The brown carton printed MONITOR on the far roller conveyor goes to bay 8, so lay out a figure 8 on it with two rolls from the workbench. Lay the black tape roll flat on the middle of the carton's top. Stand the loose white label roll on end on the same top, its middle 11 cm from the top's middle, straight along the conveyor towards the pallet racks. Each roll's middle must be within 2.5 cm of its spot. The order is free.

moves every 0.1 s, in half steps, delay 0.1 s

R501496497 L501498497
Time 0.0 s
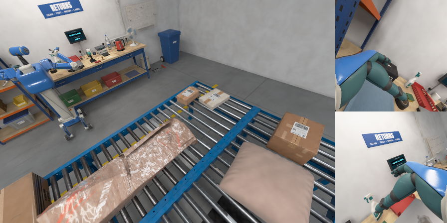C544 R000678858414524545536467587096t515488623i521606624m504606625e093725788 L000701782543517589590501457096t515512623i521394624m504394625e000669653

Rt500499499i500502499
Rt500492497i500509496m500505498
R501498497t499485492i500517490m500513492
Rt501480487i500521485m500518487
Rt501484487i500517487m500517486
Rt499491492i500510490m500511491
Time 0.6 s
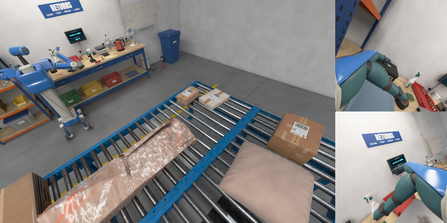C544 R000678858414524545536467587096t515470613i521623615m504621615e093725788 L000701782543517589590501457096t515512623i521394624m504394625e000669653

Rt499496495m500506495
Rm500503498
Rt500501500i500498501m500500501
R493506503499498498500t500505505i500493506m500496505
R480520514498494494500m500495504
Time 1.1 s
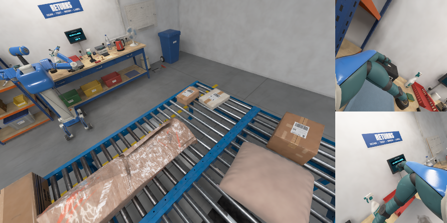C544 R000679858414524545536467587096t515465607i521629608m504630609e093725788 L000701782543517589590501457096t515512623i521394624m504394625e000669653

R460538529494488490500i500494505m500494505
R444556542492484486500t500503502i500497502m500495503
R435566548491482482500t500503502m500497502e490452540
R431570549490480480500t500501500i500498500m500499500e486440546
R428568546492480480500t500502501i500496502m500498501e478432554
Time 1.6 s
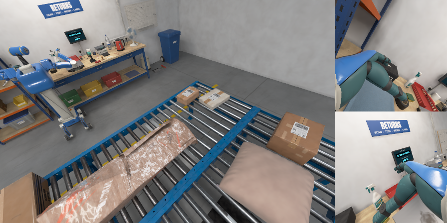C544 R000693867413537531520469593096t515471613i521621614m504622615e091715797 L000701782542517589590501457096t515512623i521394624m504394625e000669653

R426568542492482480500t500500501i501500500m500501500
R429566537492484480500t500502501i500498501m500499500
R431562532492484480500t500506503i500496502m500497501
R434560529493486477500t500500499i500502499m501500500e445478561
R428562524492486475500t500498499m500501500e432522568
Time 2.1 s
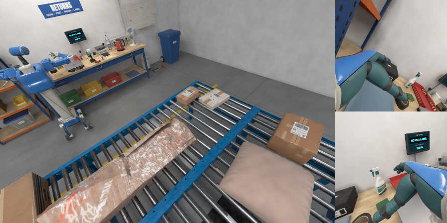C544 R000710877417553515501474597096t515474615i521618616m504621615e083701810 L000701782542517589590501457096t515512623i521394624m504394625e000669653

R419566517491486473500e422544568 Le500500500
R412566507491486471500e412548565
R410562491492490469500e407544559
R408560470491494467500e403538554
R412554458491496467500
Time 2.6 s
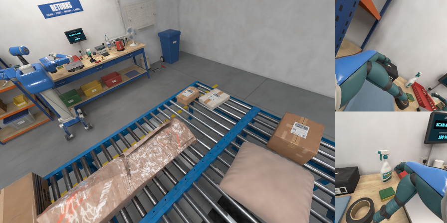C544 R000731879434575500484485598096t515472614i521621614m504621615e058712829 L000701783542518589590501457096t515512623i521394624m504394625e000670653

R415556454490498470500
R419564459491500471500 L500496496
R428574471492500475500
R443578482494500481500
R463568493496500489500
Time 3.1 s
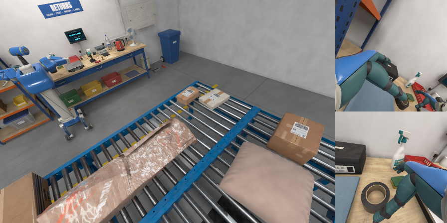C544 R000749870455589493480498598096t515472614i521621614m504621615e033721835 L000701782542517589590501457096t515512623i521394624m504394625e000670653

R483548500
R496522501
R503504501
hold
hold
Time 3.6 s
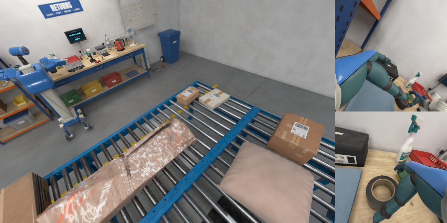C544 R000758870458590491480500598096t515472614i521621614m504621615e030724835 L000701782543517589590501457096t515512623i521394624m504394625e000670653

hold
hold
R504494499
hold
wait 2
R491514499501500497500
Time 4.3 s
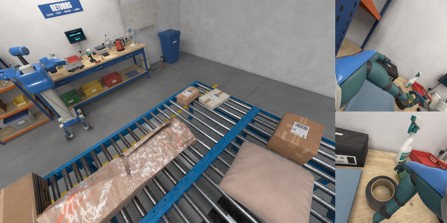C544 R000757870458590491480500598096t515472614i521621614m504621615e030724835 L000701782543517589590501457096t515512623i521394624m504394625e000670653

R482532499
R482548499e481518495
R491552499
R500546500
R502536499
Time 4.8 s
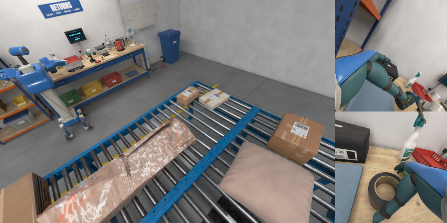C544 R000768870459591492480500598096t515472614i521621614m504621615e026729833 L000701782543517589590501457096t515512623i521394624m504394625e000670653

R502520499
hold
hold
Rt500503502i500495503m500496503
Rt500505503
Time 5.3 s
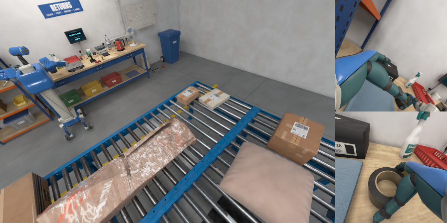C544 R000772870459591492480500598096t515472614i521621614m504621616e026730833 L000701782543517589590501457096t515512623i521394624m504394625e000670653

Ri500496503m500495503
Ri500497502m500495503
Rt500502501i500497502m500496503
Rt500502501i500496503m500496503
Rt500503502i500502499m500496503
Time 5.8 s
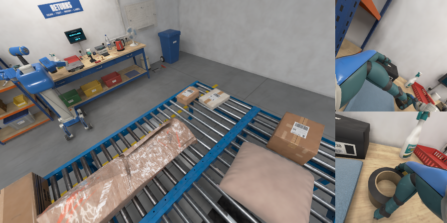C544 R000772870459591492480500598096t515478617i521615619m504613621e026730833 L000701782543517589590501457096t515512623i521394624m504394625e000670653

Rt500503502m500495503
Rt500503502m500495503
Rm500495502
Rt501497498m500499500
Rt500506502i500496502m500498500
Rt500513504i499493503m500496500
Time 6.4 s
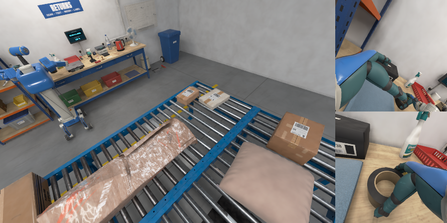C544 R000772870459591492480500598096t515480619i521616618m504608624e026730833 L000701782543517589590501457096t515512623i521394624m504394625e000670653

Rt500518505i499490504m500494501
Rm500492501
Rt500512503m500491501
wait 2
R506476493
R513450488
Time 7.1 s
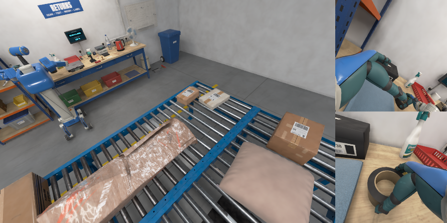C544 R000771870459591492480500598096t516487621i521613619m504608624e027730833 L000701782543517589590501457096t515512623i521394624m504394625e000670653

R520420481
R531406475501502502500e526458511
R539396474500506500500t499510502i501493503m501490502e530450512
R545392478500510500500e528448510
R544390480500512500500e525450509
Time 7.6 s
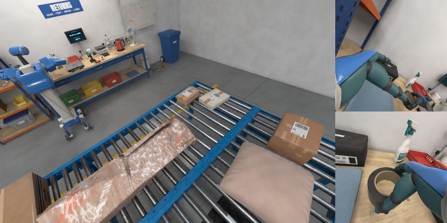C544 R000748865459591494484500599096t516487621i521613619m504609624e034719836 L000701782543517589590501457096t515512623i521394624m504394625e000669653

R543394483500512500500e518448508
R543392483500512500500
R545392482498512501500t498509502i499492503
R545392482498512501500
R543390485500512500500
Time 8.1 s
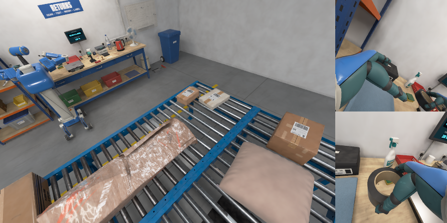C544 R000721861458591498496500600096t515487621i521613619m504609624e039706837 L000701782543517589590501457096t515512623i521394624m504394625e000669653

R543392485500512500500
R543396483500512500500
R535414486500510500500e504452499
R526438490500506500500t500509502
R515466494
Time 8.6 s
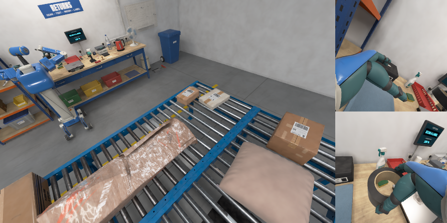C544 R000698858458591502505500600096t514486621i521613619m504609624e041694837 L000701782543517589590501457096t515512623i521394624m504394625e000670653

hold
R502496499
hold
hold
B499493494
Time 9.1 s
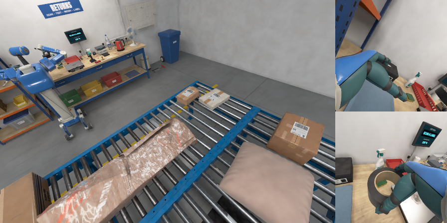C544 R000697857458591502505500600096t514486621i521613619m504609624e041693837 L000701782543517589590501457096t515512623i521394624m504394625e000670653

Rt501508502m500489502 B496482483
B493469472
B490458462
B488449454
B486443447
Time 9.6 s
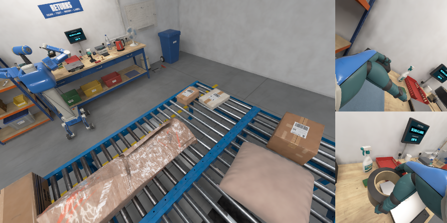C544 R000697868459591507517500599096t516486621i521613619m504608625e074693836 L000701800553517583584501446096t515512623i521394624m504394625e000668676

Rt498508501 B485440444
B485440444
B485442446
B487448450
B489457458
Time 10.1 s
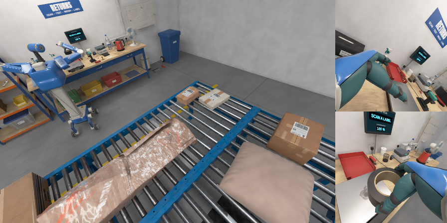C544 R042697878460590515535500594096t515487621i521613619m503608625e119693831 L000701825567518572573501432096t515512623i521394624m504394625e000669703

B492466467
B495478479
B498489490
B502492492
B509485483
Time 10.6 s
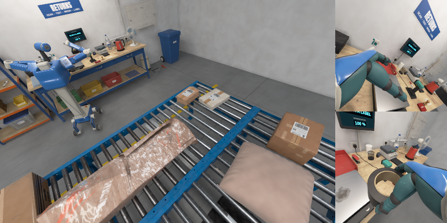C544 R070697878462590518543500590096t515487621i521613619m503608625e146693823 L000701833574517565566501425096t515512623i521394624m504394625e000671719

B515473469
B521460457
B524451448
B527445442
B527444440
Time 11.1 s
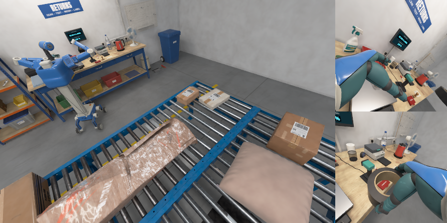C544 R113698889466591524558500582096t515487621i521613619m503608625e182694819 L019701859584517552553501415096t515512623i521394624m504394625e000668759

Ri500491503m501489502 B527446440
B524453446
B521460453
B515470464
B510480476
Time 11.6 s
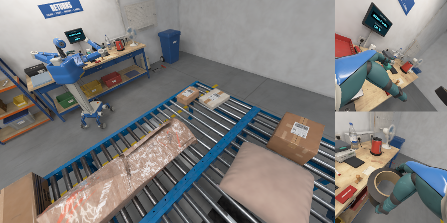C544 R167698890470590531572501569096t515486621i521612620m504608625e218693811 L069701879592518535536501407096t515512623i521394624m504394625e000670795

B505491489
B508496492
B518495483
B530490470
R512506513498502501500 B541485459
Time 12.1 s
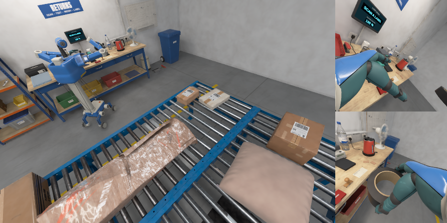C544 R176695890474591533577499564096t515486621i521612620m504608625e227693810 L078700886594516529529501404096t515512623i521394624m504394625e000670811

B550481451
B557479444
B558478442
B557479443
B553481447
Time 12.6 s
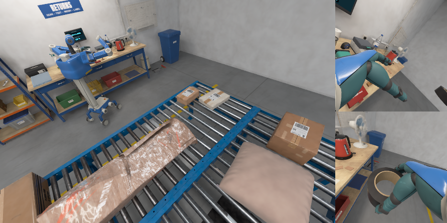C544 R223698900480591537589500546096t515486621i521612620m504608625e252693808 L126701915598518509509501400096t515512623i521394624m504394625e007669862

B546484454
B536488463
B525492474
B512496487
B506500494
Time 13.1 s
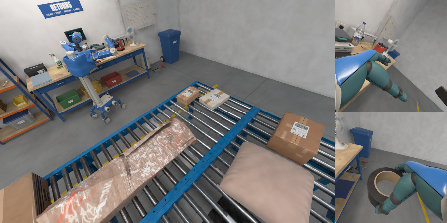C544 R249698899484591539594501535096t515486621i521612620m504608625e266693806 L155701927598518497497501400096t515512623i521394624m504394625e028670888

B512505489
B525510478
B536514468
B546516459
B554518452
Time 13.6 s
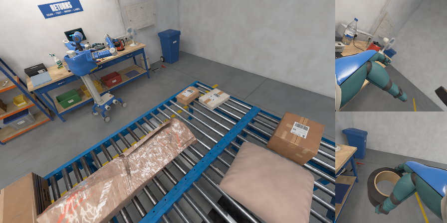C544 R258697902489591541596500526096t515486621i521612620m504608625e268693809 L167701938598517488488501401096t515512623i521394624m504394625e040670912

B559519448
B560520447
B559520447
B555519450
B549516456
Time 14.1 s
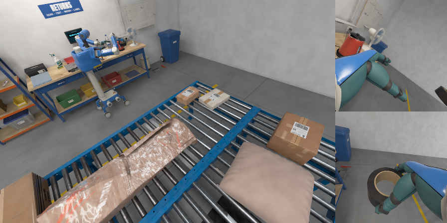C544 R281697908496591542600500509096t515486621i521612620m504608625e274693812 L198701959594517471470501405096t515512623i521394624m504394625e065670952

B542514463
B531511471
B519507482
B508503492
hold
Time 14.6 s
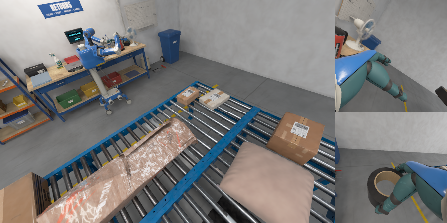C544 R297698909501591542600500498096t515486621i521612620m504608625e278693814 L219701969590517460460501409096t515512623i521394624m504394625e089670980

hold
hold
hold
hold
Lt500501500i500498500
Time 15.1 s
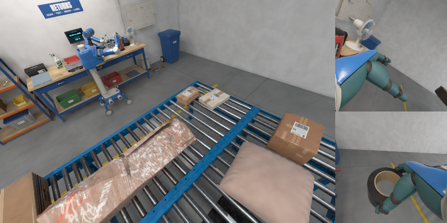C544 R296697908501591542600500498096t515486621i521612620m504608625e278693814 L219701968590517460460501408096t515512623i521394624m504394625e089670979

Lt500507497i500492496m500495498
Lt498514492i500483490m500489493
Lt500519488i500480486m500481487
Lt502517487i500482485m500482486
Lt500511491
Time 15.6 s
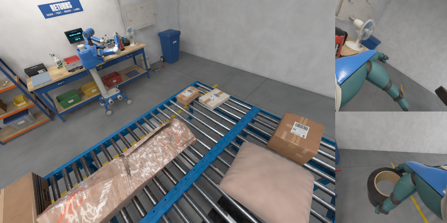C544 R296697908501591542600500498096t515486621i521612620m504608625e278693814 L218701968590517460460501408096t514529614i521378615m504379616e089670979

Lt501505495m500494495
L497496497t498502498
Lt500501499
L487498505t500493507i500511510m500512510
L471500518503500501500t501488509m500512510
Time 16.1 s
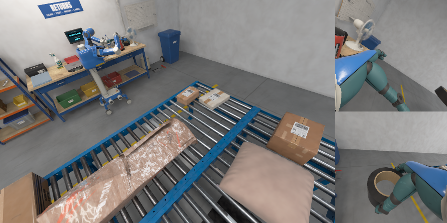C544 R296697908501591542600500498096t515486621i521612620m504608625e278693814 L218701969590517461460501408096t515535609i521373609m504372611e088671979

L455502527504500500500t500489508i500513509m500512509
L451502528506502500500t500491505i500508505e439546477
R495494498 L452502530t500494503i500505503m500505503e447526470
L454502531504500500500t500496502e452514467
L449502533507498501500t500499501i500503501e450518462
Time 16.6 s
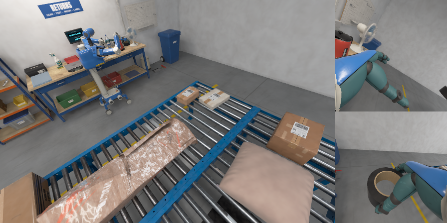C544 R296697908501591542600500498096t515486621i521612620m504608625e278693814 L207702977590519461459504409096t515521618i521386620m504386621e073681973

L432504545509500501500t500507496i500501501e438524447
L415508556509500501500t500501499e429538436
L406508561510498503500t500493502i500503501m500503501
L405508559510498503500t500499500i500500499m500499500
L405510559510498503500t500498501i500501500m501500500e454566439
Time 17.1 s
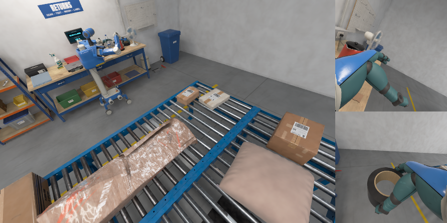C544 R296697908501591542600500498096t515486621i521612620m504608625e278693814 L185705991590524464460511409096t515519619i521389621m504388622e056690956

Re501502502 L407510559510496503500t500495502i500504502m500502501e464578443
Rt499508502i500491503 L407510559508496503500t500487504i500509503m500506501e476588449
L406510557508496503500t500502499i500497499m500499499e487596456
L407508554510494503500t500505498e499596464
L406510555510492504500t500507498m500496499e506596467
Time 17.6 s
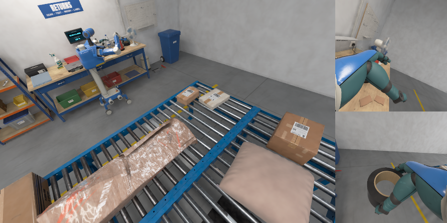C544 R296697908501591542600500498096t515486621i521611620m504608625e278693814 L161709999591529470464518409096t515517619i521389621m504388621e050714943

L406510555509492505500e517592478
L403510554509492505500e525588488
L404510551509490505500e531578496
L405510549509488507500e523552497
L499498496500500500500
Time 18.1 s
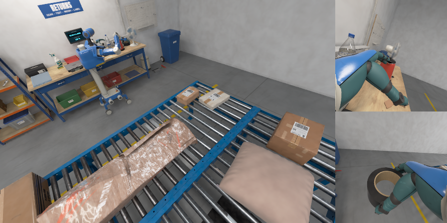C544 R296697908501591542600500498096t515486621i521611620m504608625e278693814 L142711999591534477468522408096t515520619i521387620m504386621e055732939

hold
L497496499
hold
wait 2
R499490496e500492500 L499490496e501494502
R499474496e500478500 L499476496e501480502
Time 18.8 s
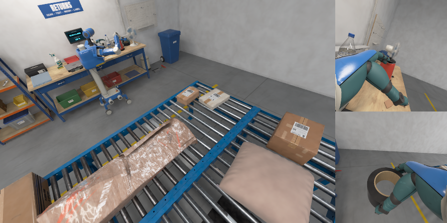C544 R296697908501591542600500498096t515486621i521611620m504608625e278693815 L142711999591534478469523408096t515520619i521387620m504386621e054732939

R499458496e501464502 L499460496e501466502
R499450496e501458502 L499452496e501458504
R499454496e501460502 L499454496e501458502
R499466496e500468500 L499468496e502466499
Re499482498 L499486498
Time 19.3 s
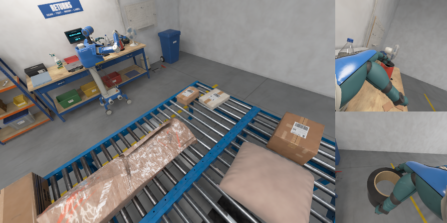C544 R296688908501591542600500498096t515486621i521611620m504608625e278685815 L142702999591534478469523408096t515520619i521387620m504386621e054723940

hold
hold
hold
hold
B498500501
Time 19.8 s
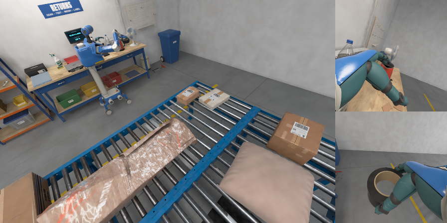C544 R296687908501591542600500498096t515486621i521611620m504608625e278683814 L142701999591534478469523408096t515520619i521387620m504386621e055722940

B489500503
B474500505
B459500508
B449500511
B446500512
